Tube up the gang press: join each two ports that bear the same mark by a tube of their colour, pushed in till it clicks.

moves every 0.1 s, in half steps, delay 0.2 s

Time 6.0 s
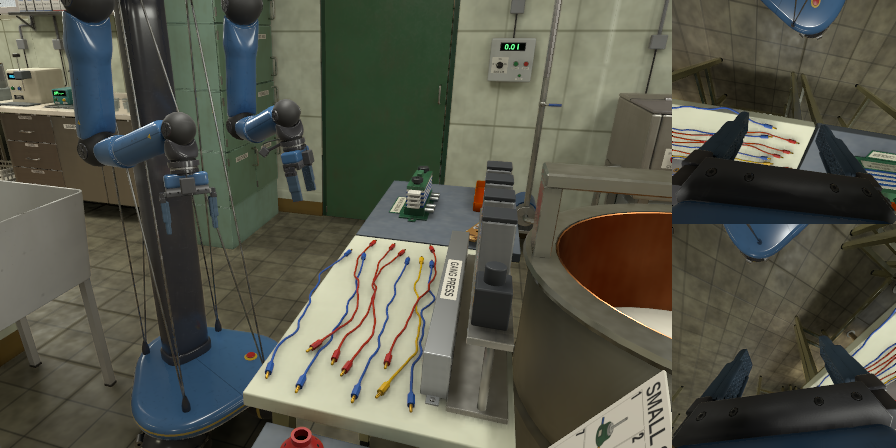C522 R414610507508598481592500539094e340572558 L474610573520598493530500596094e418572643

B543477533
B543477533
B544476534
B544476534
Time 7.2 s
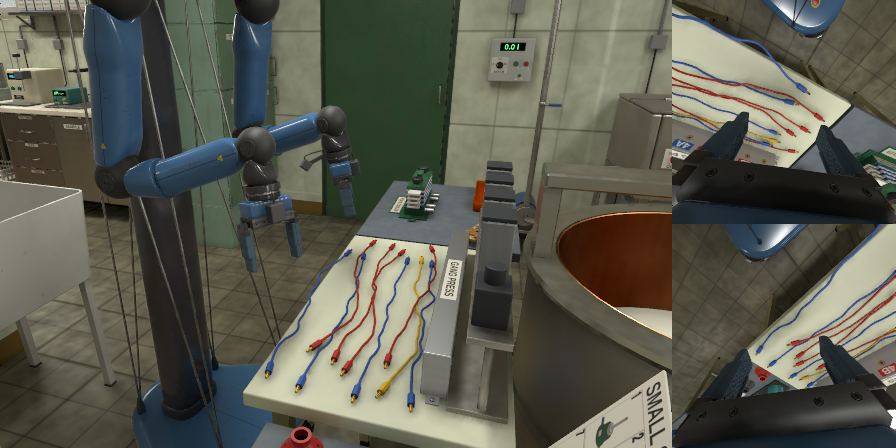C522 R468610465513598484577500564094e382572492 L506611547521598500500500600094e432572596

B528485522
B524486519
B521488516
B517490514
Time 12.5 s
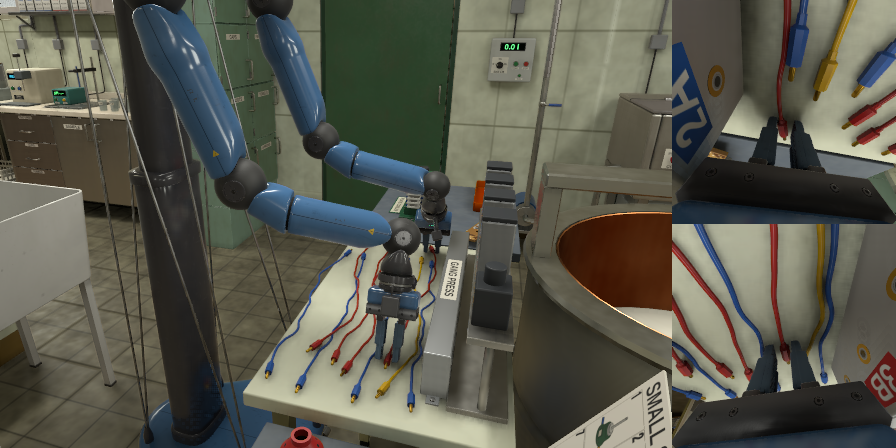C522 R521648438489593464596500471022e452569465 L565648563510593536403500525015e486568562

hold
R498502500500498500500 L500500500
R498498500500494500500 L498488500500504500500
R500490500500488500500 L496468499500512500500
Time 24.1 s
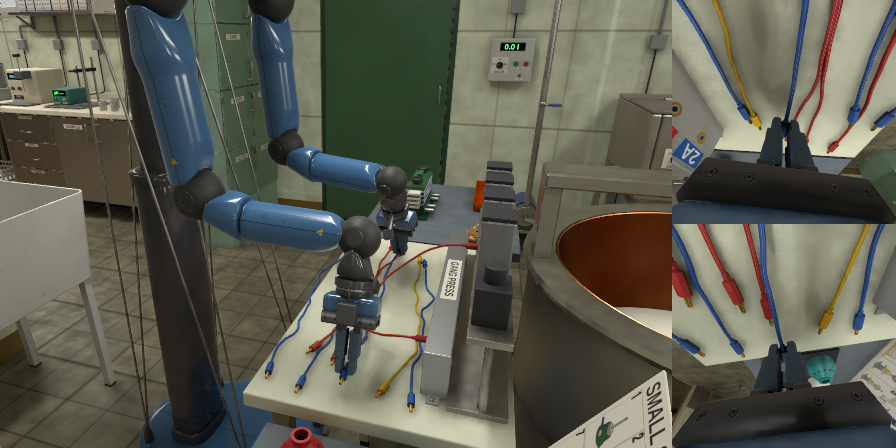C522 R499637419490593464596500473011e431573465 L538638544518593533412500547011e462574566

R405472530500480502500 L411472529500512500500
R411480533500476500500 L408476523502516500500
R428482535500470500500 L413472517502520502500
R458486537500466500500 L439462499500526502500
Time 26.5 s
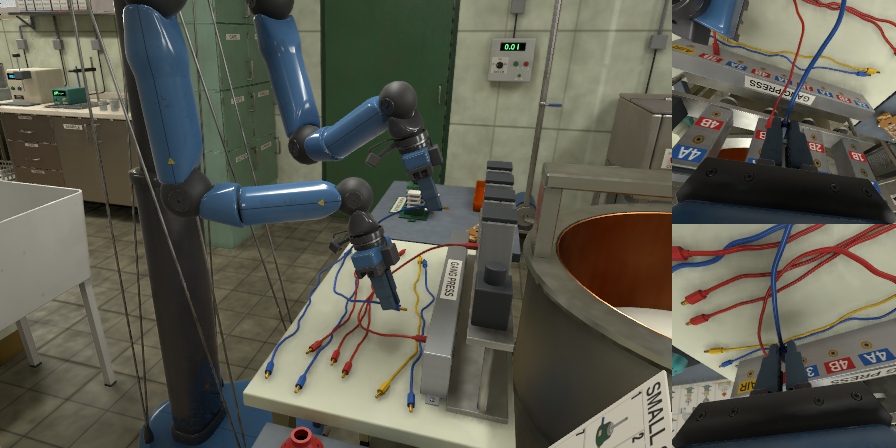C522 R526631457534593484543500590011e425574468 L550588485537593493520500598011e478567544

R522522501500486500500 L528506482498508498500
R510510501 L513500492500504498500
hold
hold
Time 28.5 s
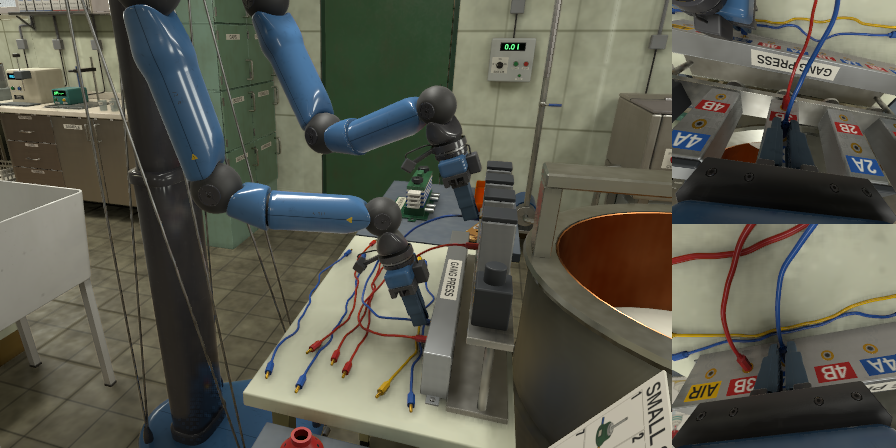C522 R540638456536593489530500595011e441571467 L565590477536593489530500595011e491559536

hold
R541502487497500490500 L541504489497498490500
R547504486497500488500 L547504486496500486500
R547504486497500488500
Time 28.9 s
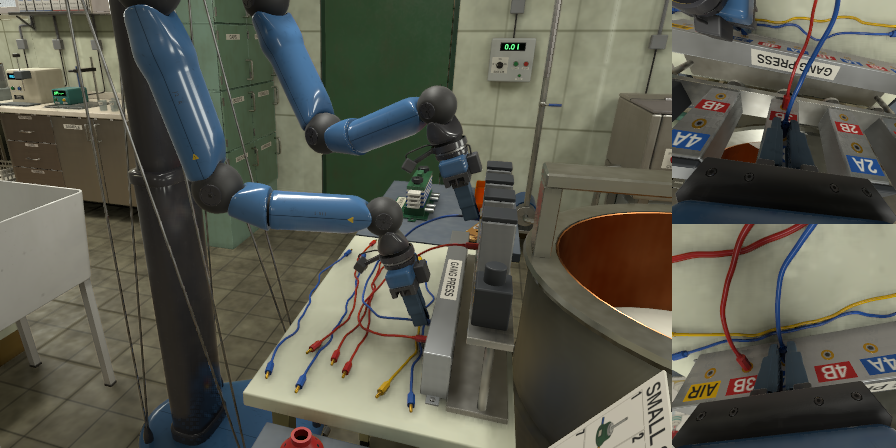C522 R540638456536593489530500596011e442571467 L565590477536593489530500595011e491559536

R547502486
hold
hold
R523500493500500496500 L522502495498498498500
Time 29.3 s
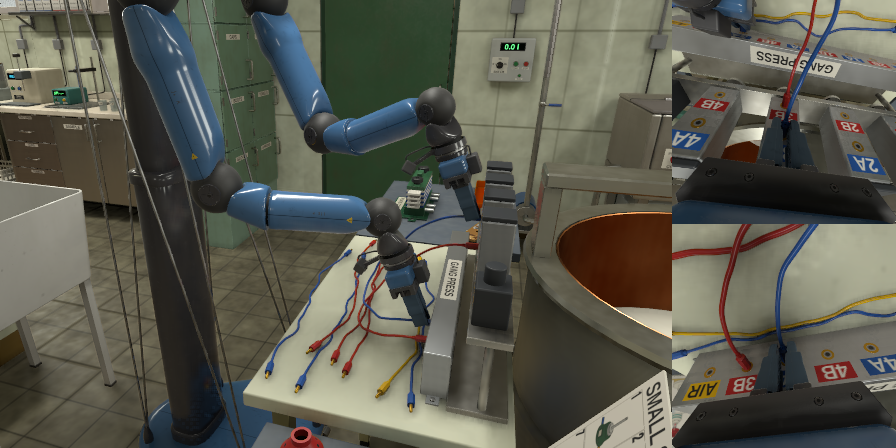C522 R540638456537592488529500596011e442571467 L566590477538592489531499595011e491559536

R504500500502500502510 L502500500500498504510
R502500500502500502509 L498500502500500504509
R502500500500500500500
hold
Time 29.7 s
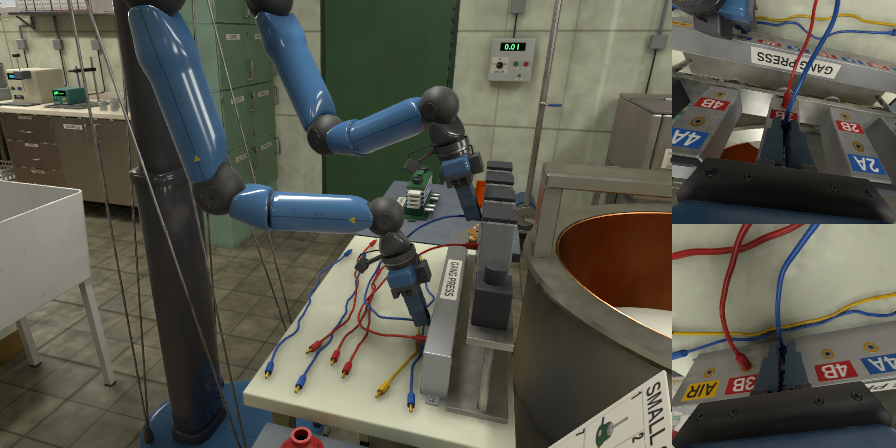C522 R540638456535593490529500596012e441572467 L566590477535593489530500595011e491559536

R492498503 L494500503
R475502509 L473504507
R457508513 L455508514
R467506510 L467506510
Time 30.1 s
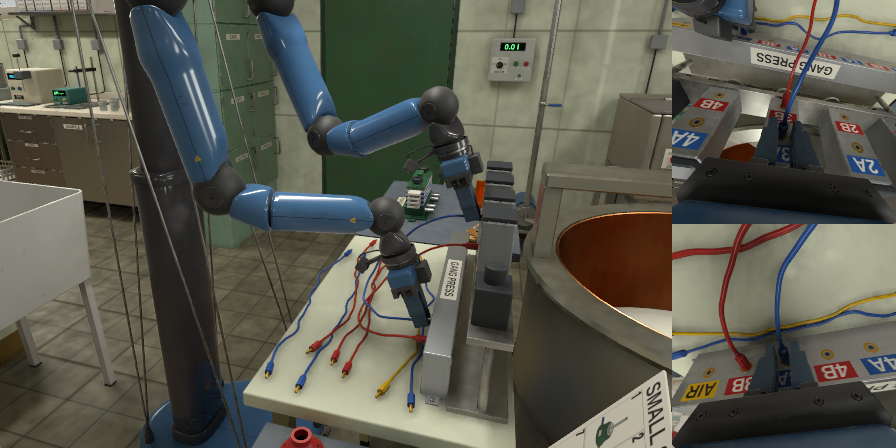C522 R540638456536593489529500596020e441572467 L565590477536593489530500595020e491560536

L486502504
R500500500
hold
R500502500500500500480 L502500500500500500480
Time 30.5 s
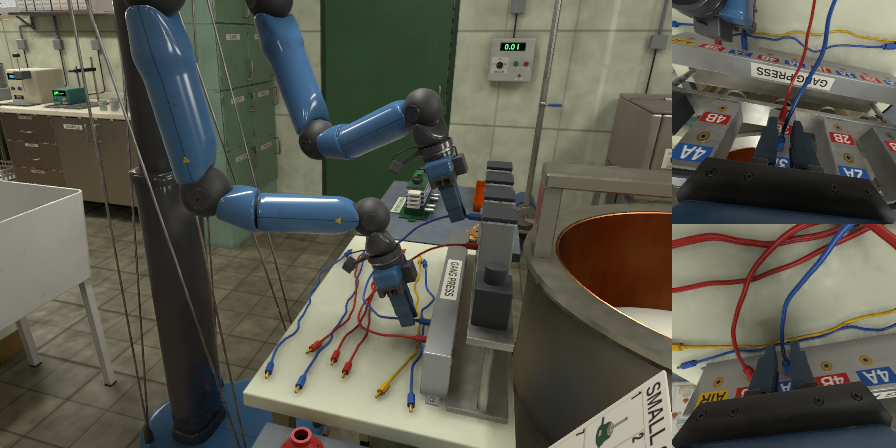C522 R534639458536593489529500596020e434573467 L559591479536593489530500595020e486563539

hold
hold
hold
R500498500
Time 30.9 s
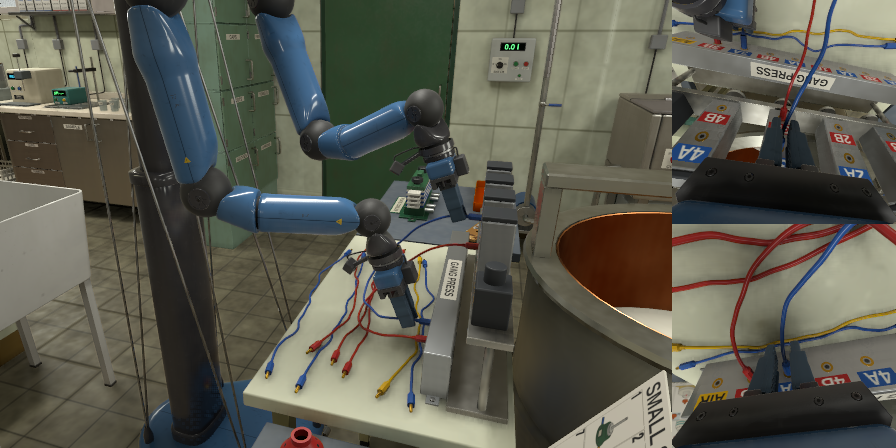C522 R534640458536593489529500596020e434573467 L560591479536593489530500595007e486563539

hold
hold
R504498500 L504498500
R510498497 L510498497
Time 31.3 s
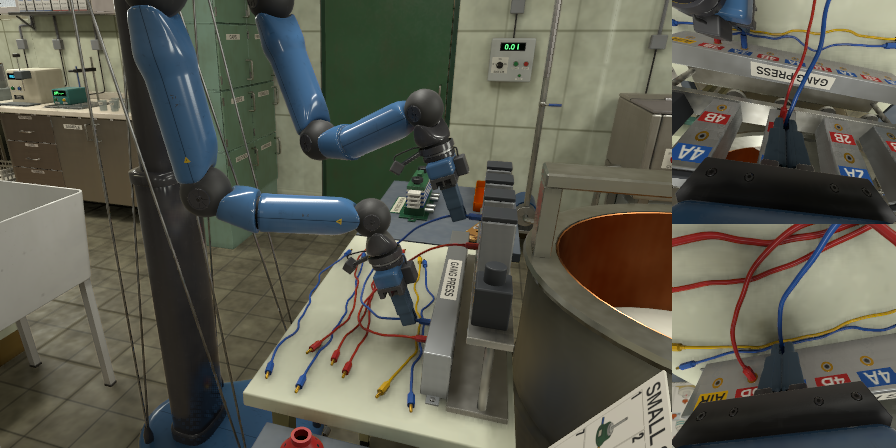C522 R534639458536593489529500596005e434573467 L560591479536593489530500595005e486563539

R521498493 L519498494
R531498490 L529498490
R537498489 L535498490
R539498487 L539498487
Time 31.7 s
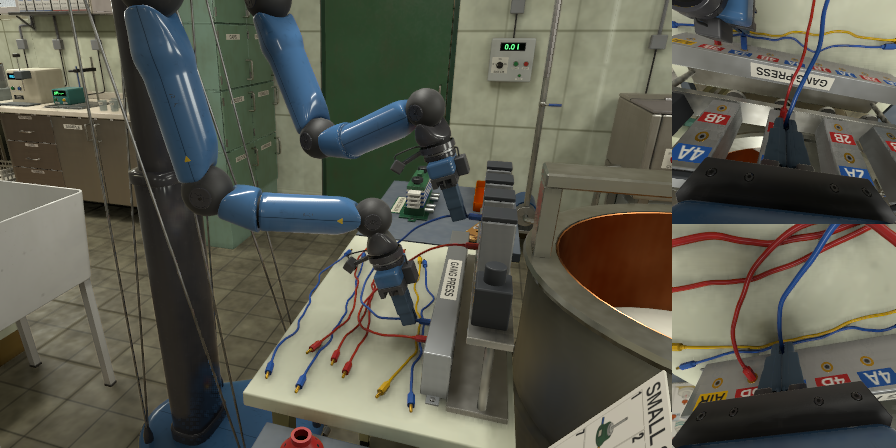C522 R534639458534593490529500596005e436573467 L560591479535593489530500595005e487562539

R539498487
hold
hold
R543498489 L541500487
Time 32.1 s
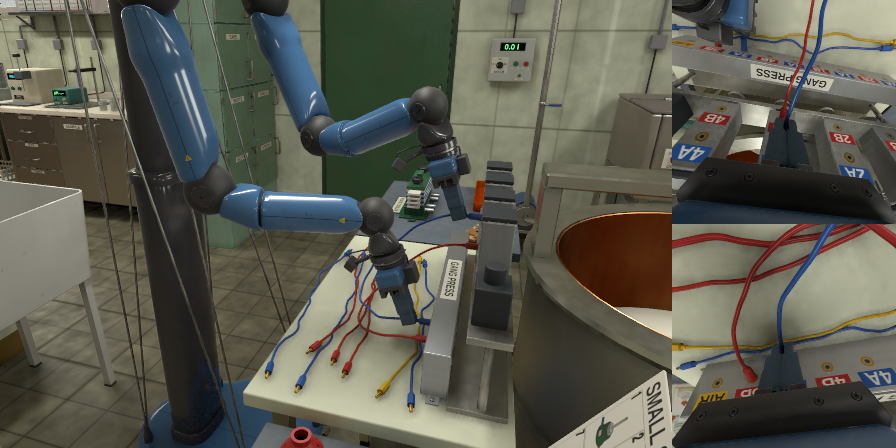C522 R534639458533594490529500596005e438572467 L560591479533594490530499595005e489561537

R545498486 L545500486
R549498486 L549500486
R553498485 L552500483
R555498485 L554500483
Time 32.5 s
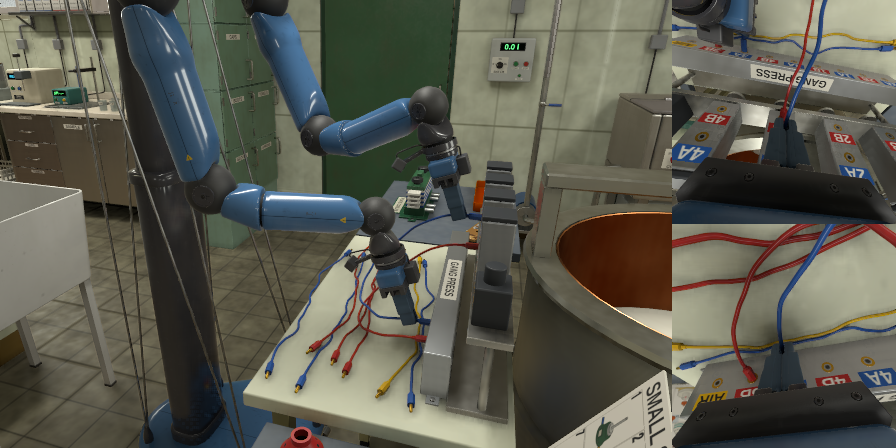C522 R534639457532594490529500596005e439572467 L560591479533594490531499595005e489561537

R554498483 L556500483
hold
hold
R527498493 L527500493
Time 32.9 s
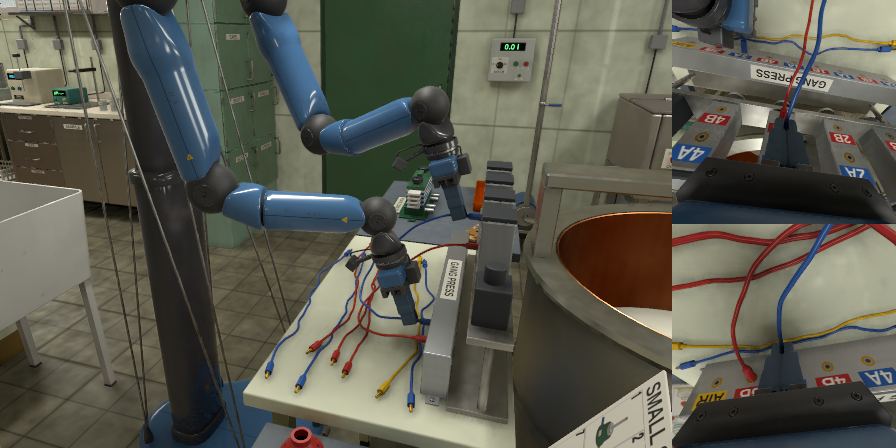C522 R535639457532594490529500596005e440572467 L560591479532594490531499595005e490560537

R502500498497502490522 L502500500495498491522
R498500500 L496498502
L498498502
hold
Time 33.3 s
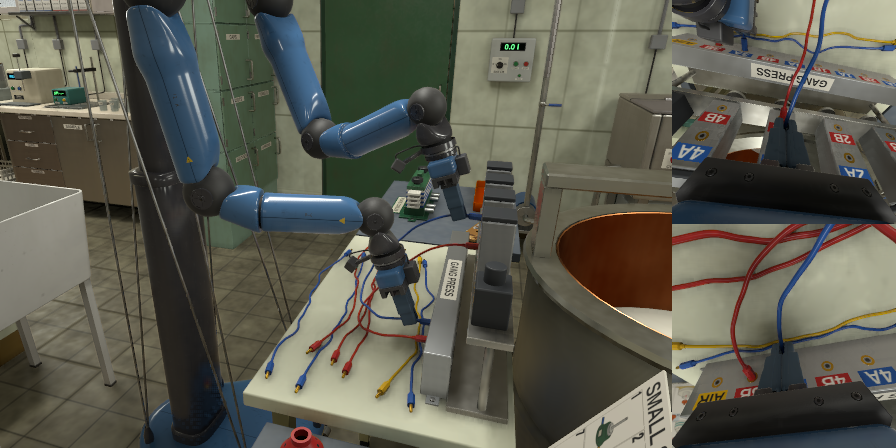C522 R535639457534594490530500596005e436573467 L560591479534594489530500595005e487562538

hold
hold
hold
hold
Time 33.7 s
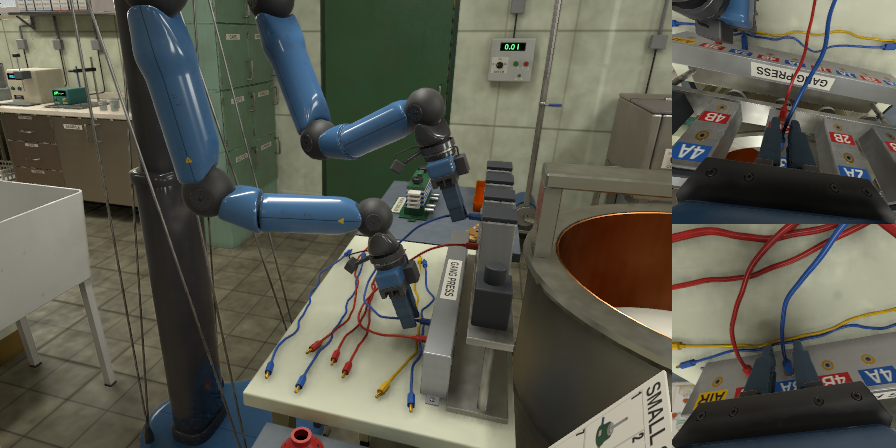C522 R535639457535593489530500595027e435573467 L560591479535593489530500595021e486563539

R498496500 L498498500
R490486503 L492490501500498500500
R481474506 L487480506500496500500
R473454507500508500500 L476472515500492500500
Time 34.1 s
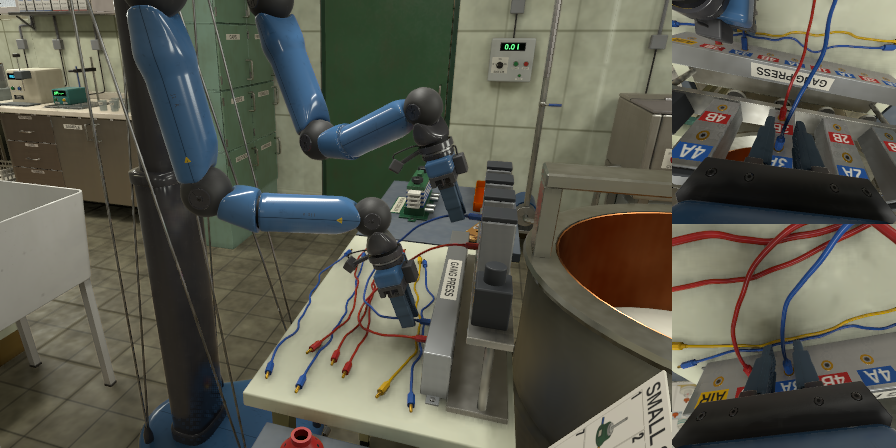C522 R534639458535593489530500595027e434573467 L559590479536593489530500596027e486563539

R470438506500516500500 L463468529500486500500
R470428506500526500500 L456480552500478500500
R474426505500532500500 L454494568500472500500
R474428503500536500500 L457504576502470500500
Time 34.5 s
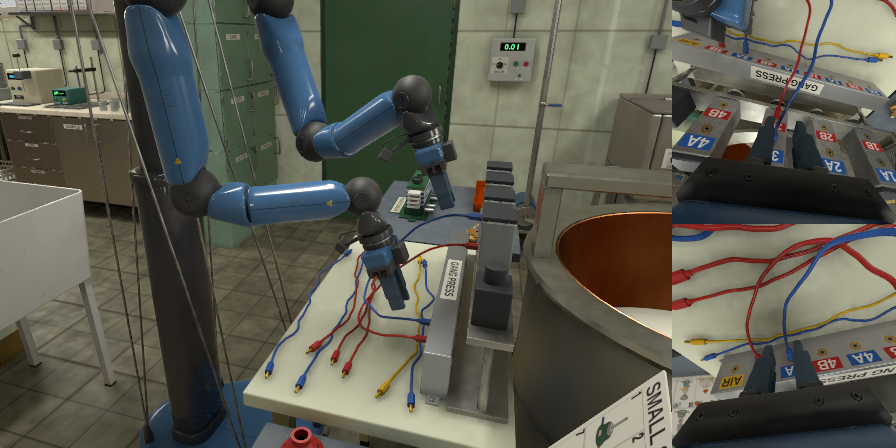C522 R528628459535593486538500593027e429573468 L553584484537593491521501598027e483564541

R476434499500538500500 L461508577502468500500
R474448489500538500500 L469518578500468500500
R473462481500536500500 L477526579500468502500
R472480471500536502500 L487534578500468502500
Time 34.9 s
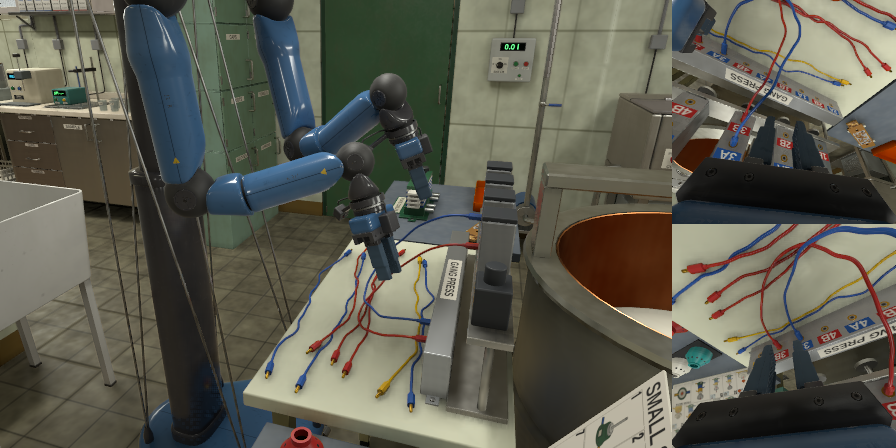C522 R523612459530593477561500579027e427574468 L544585500538593500498500600027e475569550

R471492463500536502500 L495538577502468500500
R471502457500536500500 L499544577502468500500
R468512454498536500500 L501546576500470500500
R468518452500536500500 L501548576500470500500
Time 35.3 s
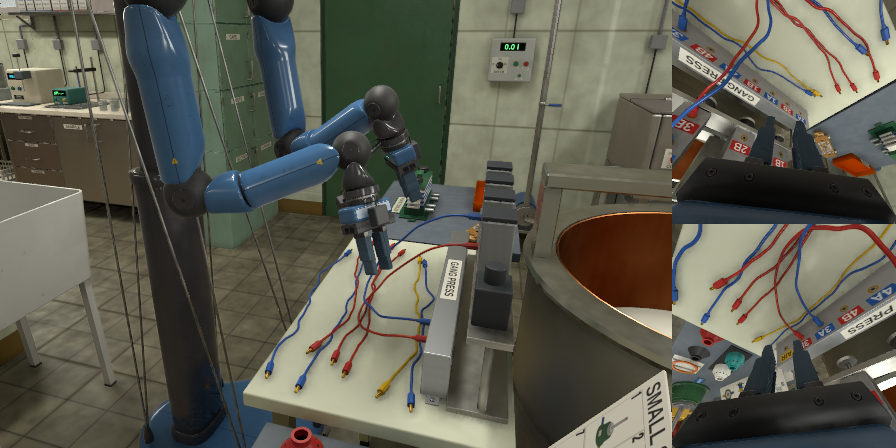C522 R516609452522593470581500559027e426574468 L541593518536593510474500597027e467572559

R468520450500536500500 L502546578502468500500
R470522451498536500500 L500546579502468500500
R473524457498536500500 L501546576500470500500
R475530463500536500500 L501550572500470500500
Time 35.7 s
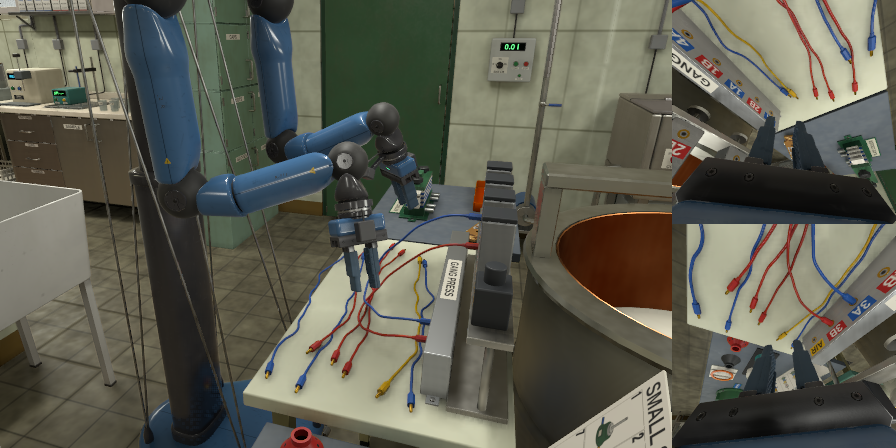C522 R509613441513593465594500535027e424574468 L542604535533593518452500588027e461574567

R478534468500536500500 L500552566500468500500
R483540476500536500500 L499558557500468500500
R486544484500536500500 L499564542502468498500
R489550489500536500500 L499572528502470498500
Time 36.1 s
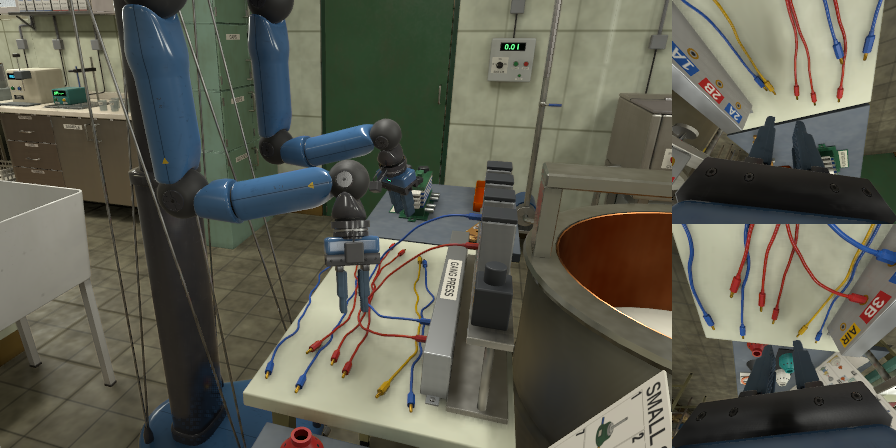C522 R504620434503593463600500508027e423574468 L542615550527593525433500574027e456574570

R493554495500536500500 L498576516500470500500
R496554499500534500500 L499566506500474500500
R496548500500530500500 L500552500500482500500
R496534500500520500500 L498534500500488500500
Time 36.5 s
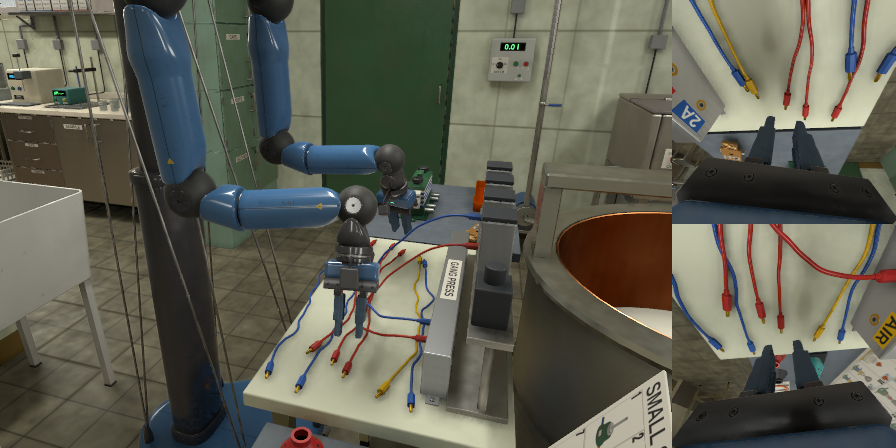C522 R502631432493593463598500480027e427574467 L541631556521593531417500556027e456574570

R500516502500510500500 L498516500
R498506502 L500504500
L500500500
hold
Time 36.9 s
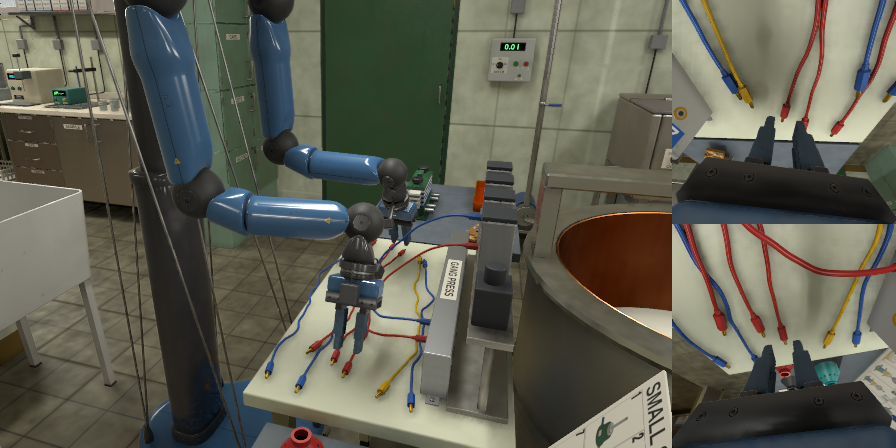C522 R502638432488593464594500467027e431573466 L541638556519593533413500550027e458574569

hold
R500514500500498500495 L500514500500502500495
R500530502500496500500 L498530502500506500500
R500538502 L498538502
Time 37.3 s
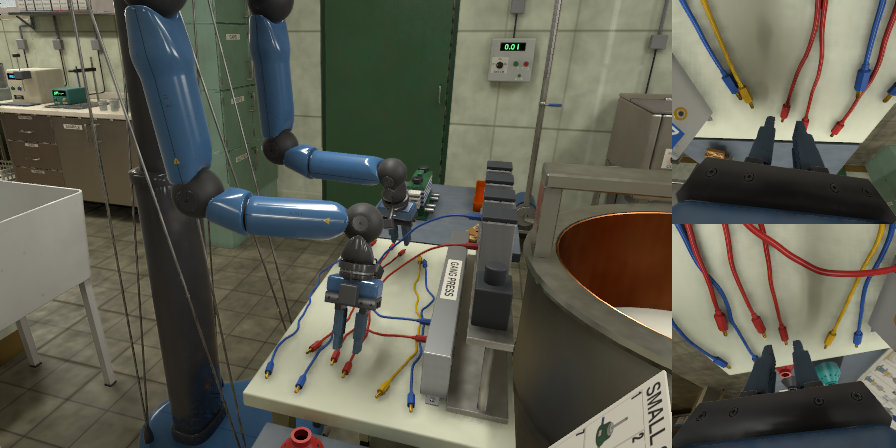C522 R502638432488593465595500467027e431573466 L542638556519593533414500550027e458574569

R498536502500498500500 L498536502
R498528502 L500528500
R500518500 L500518500
R502508500 L500508500
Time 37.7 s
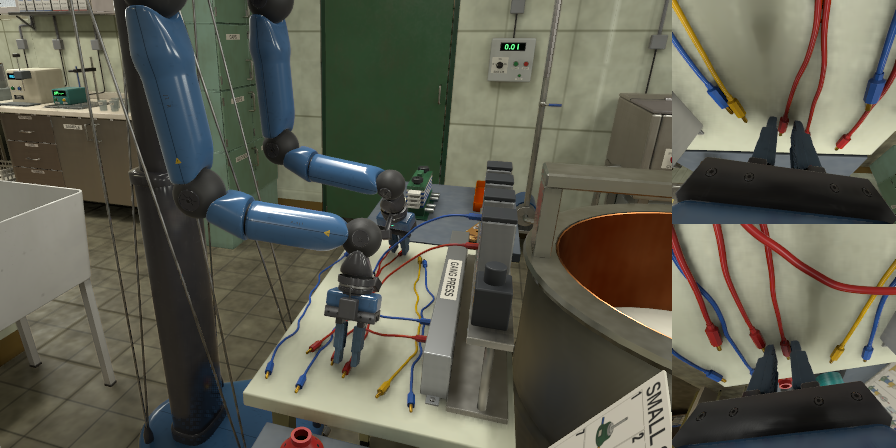C522 R501646432488593464595500469022e431573466 L541646556520593532415500552022e458574569

R500502500
R500502500500500500479 L500502500500502500478
hold
L500502500500500500500
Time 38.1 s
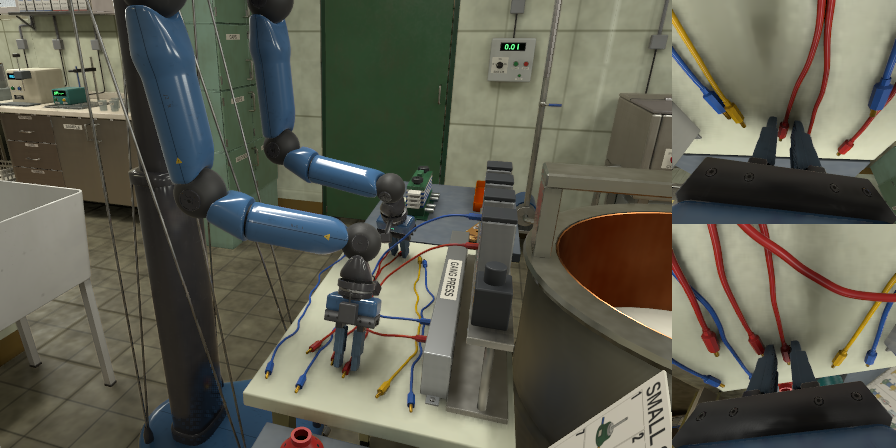C522 R501648432488593464595500469021e432573466 L541648556520593532415500553022e459574569

L500502500
hold
hold
R500500500 L500500500
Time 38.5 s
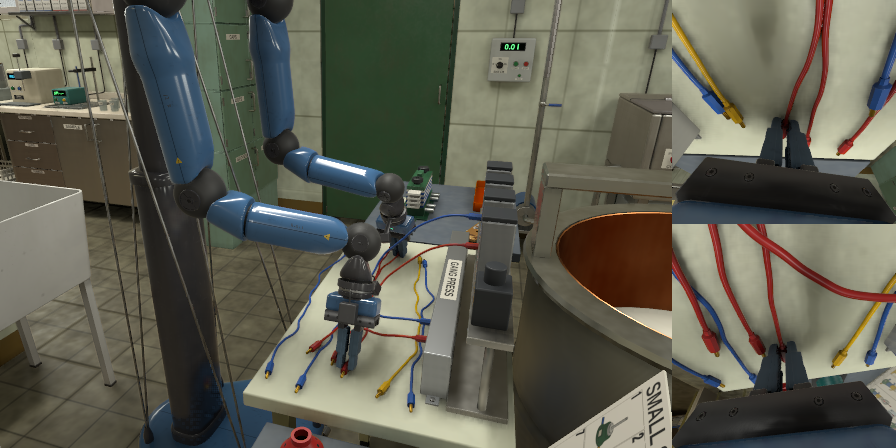C522 R501648432488593464595500469011e432573466 L541648556520593532415500553011e459574569

R496490500 L496490502
R488474503 L490476503
R479452507 L481454506
R467438510500498500500 L469438510
R451438514500494500500 L455438514500502500500
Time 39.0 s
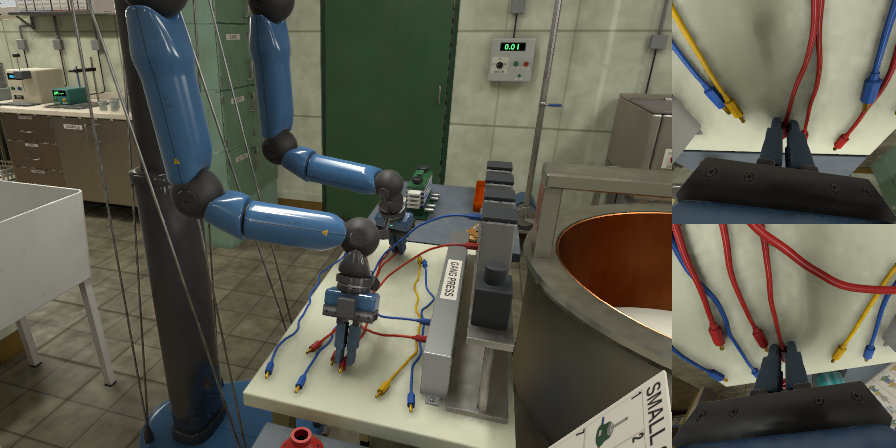C522 R500644433488593464595500469011e430573466 L540644557520593532415500553011e457574569

R438446518500492500500 L444446519500506500500
R426460521500488500500 L430460523500508500500
R422472524500482500500 L420472522500510500500
R433476526500476500500 L419476514500514498500
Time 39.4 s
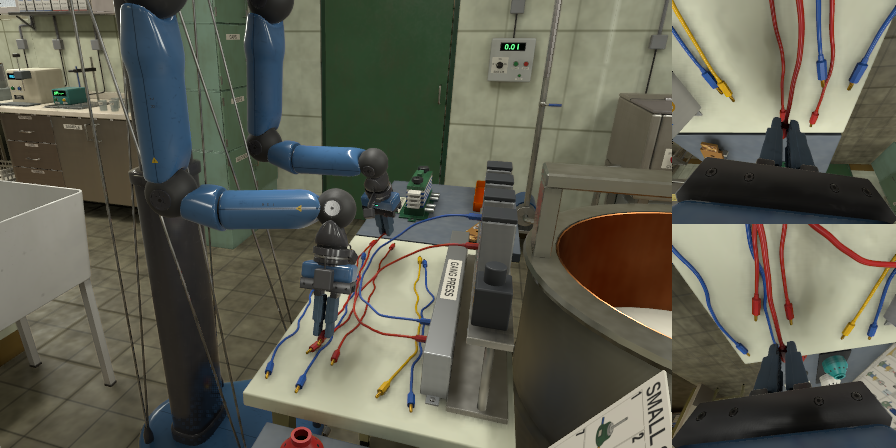C522 R489631436491593464597499474011e417574468 L529631560521593531417501555011e446573574

R453474526500472498500 L425474499498520498500
R487474522500468498500 L453470463498526498500
R520474516500464498500 L483468428498532498500
R548474512500464500500 L509468406498534498500
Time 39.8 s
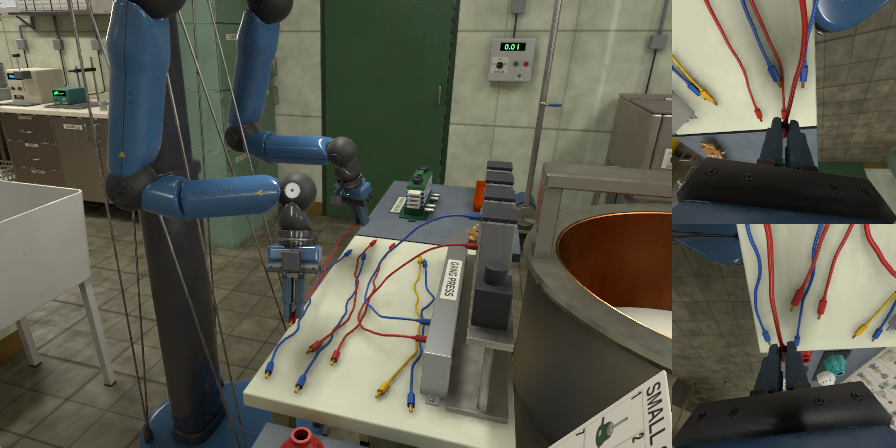C522 R476625442499593463600498493011e398571470 L513625561526593527425502566011e430569584

R564474510500464500500 L522468399496534499500
R568474510500464498500 L526468396496532499500
R566474510502466498500 L524468396496532499500
R566472510502466498500 L520466399494532499500
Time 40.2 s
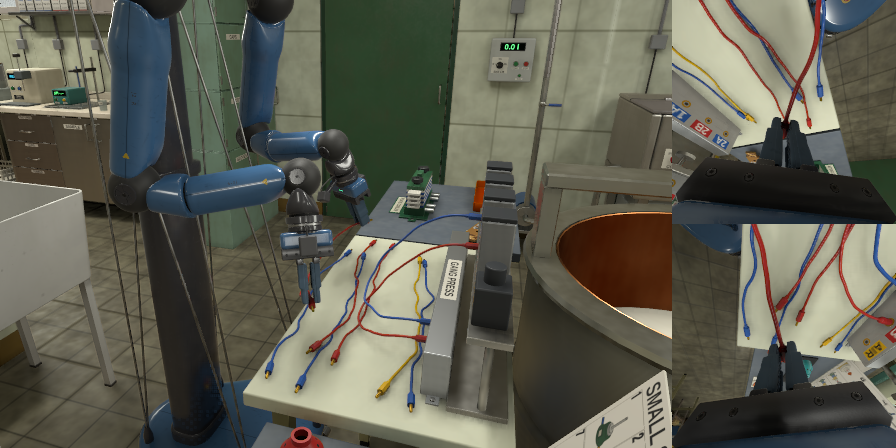C522 R487619445510593464598498521011e400571469 L514618541534592518443505582011e437570588

R566472510502464498500 L520466399494534499500
R566472512502464498500 L520470399496534499500
R566472512502464498500 L522476399496534499500
R566472512500464498500 L520490397494534499500
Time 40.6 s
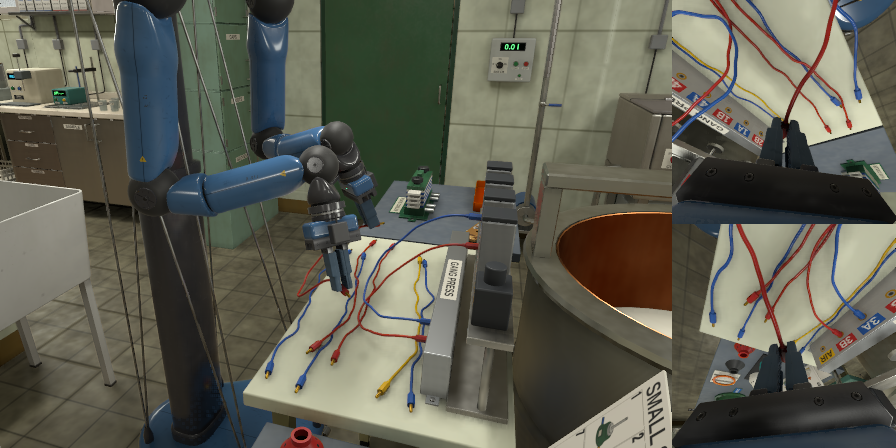C522 R501614447520593469589496546011e410573468 L519611519538592506466508594011e448573579

R566474512502466498500 L518508399494536499500
R566474512502466498500 L513532408494536501500
R568476510502464498500 L512554416494534501500
R572480509502464498500 L517564427494530501500
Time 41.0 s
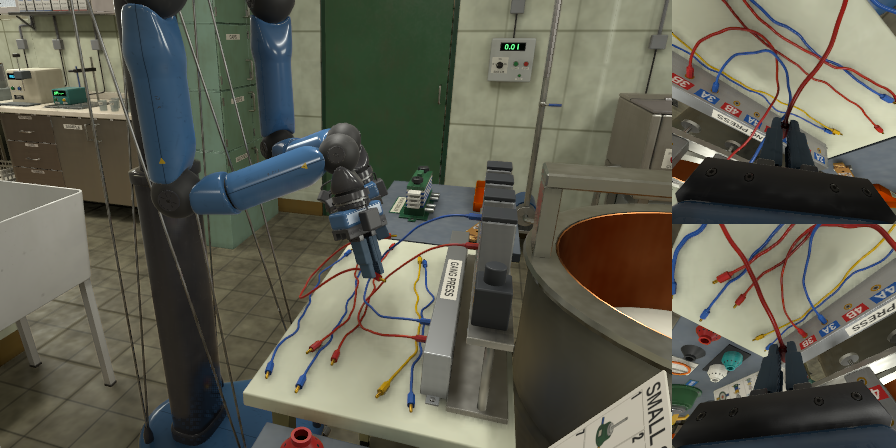C522 R516608449529593476573494568011e420574468 L523611496539592492492512599011e457574568

R573486507502466498500 L525566439496528500500
R577494505502466498500 L534564449496524500500
R581500502502466498500 L539562457496522500500
R576506499502470500500 L542558465496520500500
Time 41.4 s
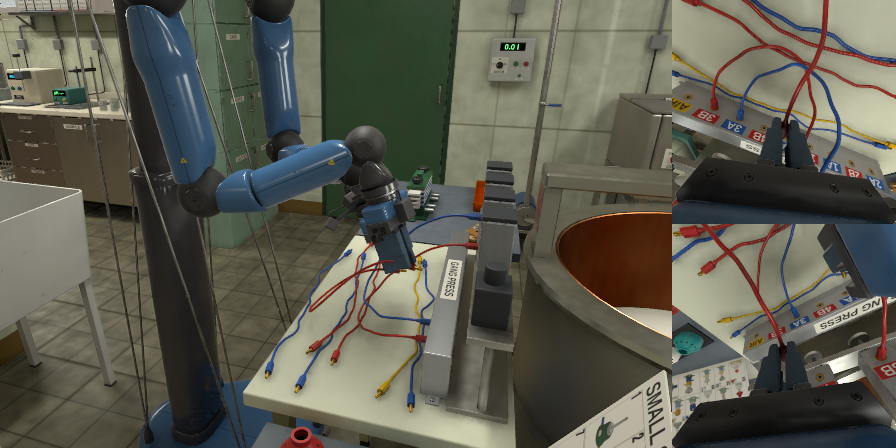C522 R532604451535593486552493585011e433573467 L527624481535592481514514598011e462573560

R568508500502474500500 L541552471496516500500
R548504500502482498500 L530536480498512500500
R526500499500490498500 L517520490498506500500
R508500499 L506508497
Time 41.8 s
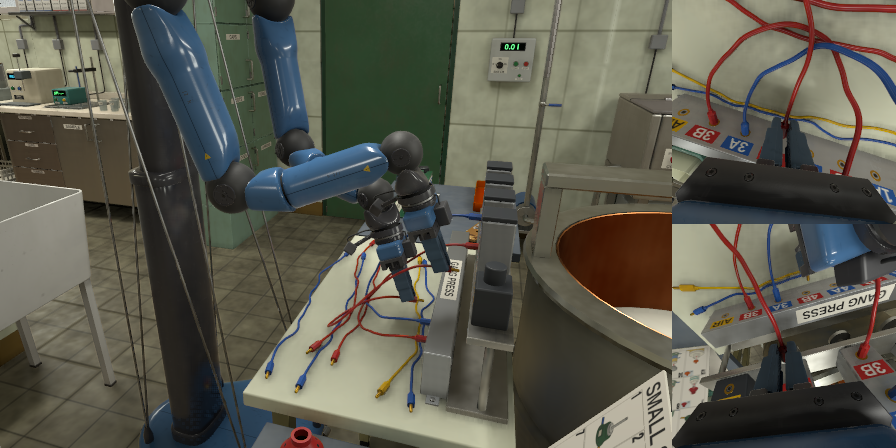C522 R548606451538593495532491594011e448570464 L536636473531592475527517595011e469571552

hold
hold
hold
hold
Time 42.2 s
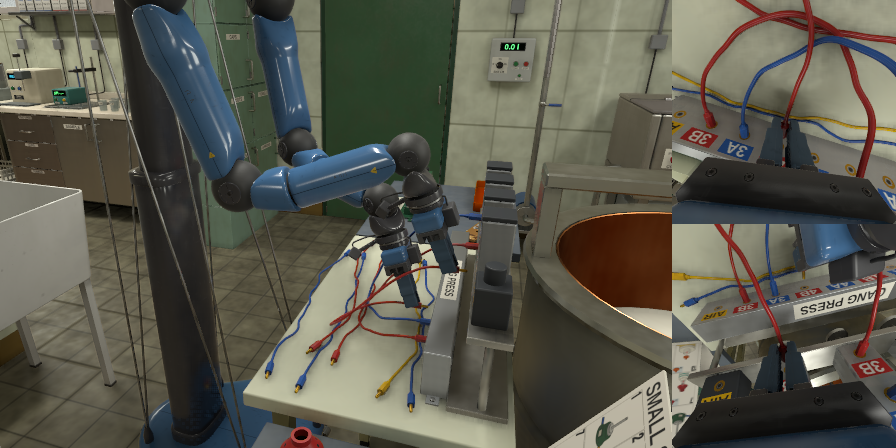C522 R550606451538592496530492595011e450569464 L537638472531591474529518594011e471570550

R512500499 L512500497
R522498495 L522500495500502498500
R525498493 L525498493
R523500493500500498500 L525500493
